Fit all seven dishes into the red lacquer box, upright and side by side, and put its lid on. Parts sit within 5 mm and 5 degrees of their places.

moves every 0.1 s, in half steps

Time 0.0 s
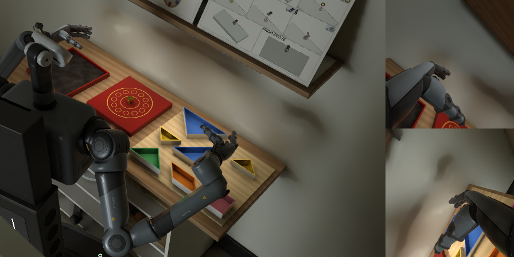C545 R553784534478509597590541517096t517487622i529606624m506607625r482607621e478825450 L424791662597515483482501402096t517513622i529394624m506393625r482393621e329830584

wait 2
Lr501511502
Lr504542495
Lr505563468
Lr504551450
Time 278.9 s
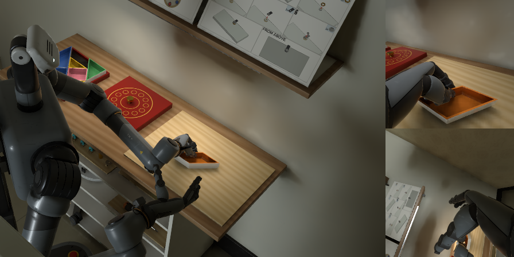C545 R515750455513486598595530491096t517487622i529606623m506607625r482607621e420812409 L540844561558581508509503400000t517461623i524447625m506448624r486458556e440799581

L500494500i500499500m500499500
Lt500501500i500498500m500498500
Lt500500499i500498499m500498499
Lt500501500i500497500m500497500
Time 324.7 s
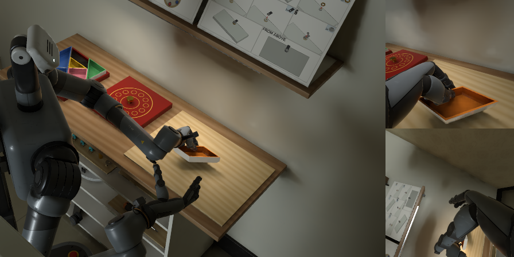C545 R515750455513486598595530491096t517487622i529606623m506607625r482607621e420812409 L540835561556583504508499400000t516461623i524448625m506448624r487458557e441797584

L500534500505496496500
L497536499505498496500e499506494
L498530501503498496500t508462478m500518489r500499500
L498520501
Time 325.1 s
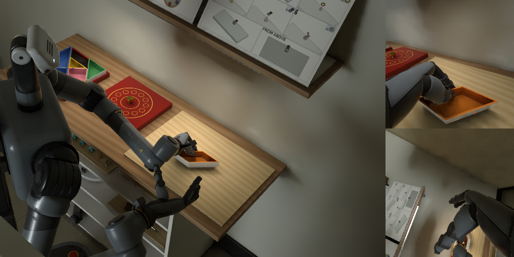C545 R515750455513487598595530491096t517487622i529606623m506607625r482607621e420812409 L540842561559581508510503401000t516461623i524448625m506448624r486458557e441799582

L499514498
L500508500
hold
hold
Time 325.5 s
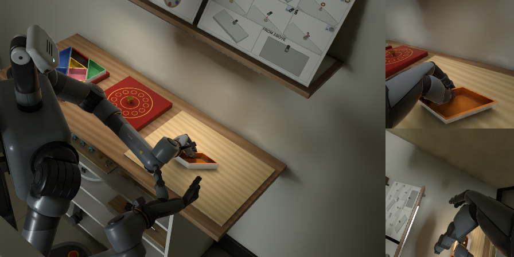C545 R515750455513486598595530491096t517487622i529606623m506607625r482607621e420812409 L540843561559581508510502401000t517461623i524448625m506448624r486457557e440799581

hold
L500498500t504479491i499512495m500510495
L500494500t500499500i500501500m500501500
L500494500t500501500i500499500m500499500
Lt500501500i500498500m500498500
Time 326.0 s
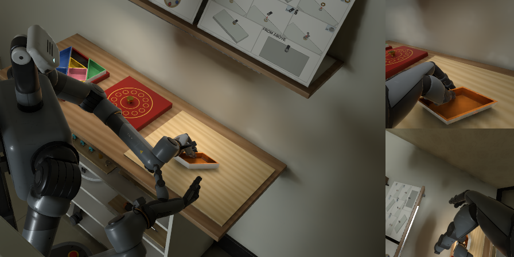C545 R515750455513486598595530491096t517487622i529606623m506607625r482607621e420812409 L540843561558581508510502401001t516464624i524447626m506446625r486457557e440799581

Lt500501499i500497499m500498499
L500498500t500501499m500497499
Lt500507500i501488501m500492500r500501504
L500496500t500508500i501490500m500491500r500501505
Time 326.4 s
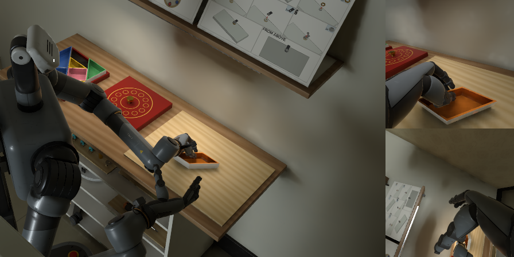C545 R515750455513486598595530491096t517487622i529606623m506607625r482607621e420812409 L540843561559581508510502401012t516468623i525439625m506440624r487458559e440799582

L500484500t500505501r500501505
L500470500r500501505
L500466500496502502500r500501504
L498468501495504504500t501500500r500501504
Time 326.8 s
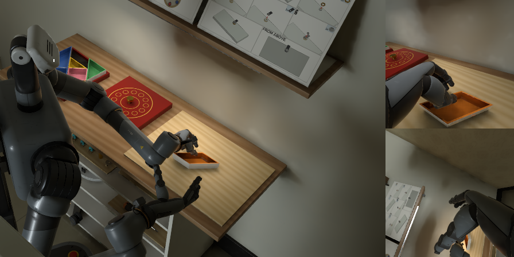C545 R515750455513486598595530491096t517487622i529606623m506607625r482607621e420812409 L540837561558581506509501400020t516471624i525435625m506436624r487459565e441798583

L500476500495504504500e503488512
L501486497495504504500
L500496500495502504500
L500502500
